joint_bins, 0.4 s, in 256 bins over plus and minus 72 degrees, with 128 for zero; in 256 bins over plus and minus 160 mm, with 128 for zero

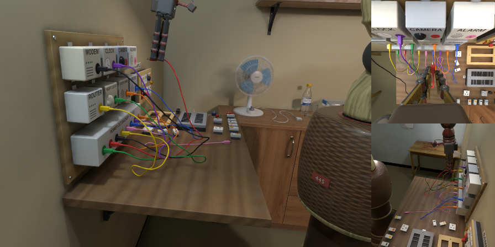R joints 34 21 16 76 2 57 -9, 612 -382 367, 15 -8 -98, -43 -90 0, 11. Torso joints 318. Base. Camera 859 451 405, -38 -87 -31, -92 38 4

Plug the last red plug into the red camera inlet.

128 141 125 115 128 132 130 0 128 128 128 128
